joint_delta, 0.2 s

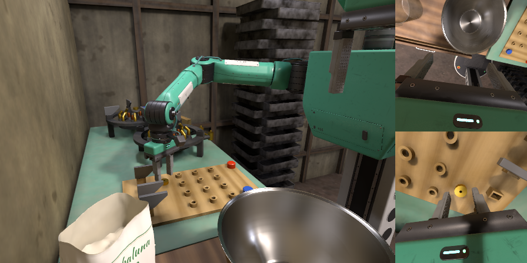R joints 96 34 -110 84 -83 74 -73, 668 -203 49, 0 0 -100, 86 51 0, 44. L joints 137 51 -112 105 122 -98 50, 506 278 377, 0 0 -100, 0 -100 0, 110. Torso joints 571. Base. Camera 828 445 420, -38 -87 -32, -92 40 0

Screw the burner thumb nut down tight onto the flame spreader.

R498500500499499499500500 B500500500
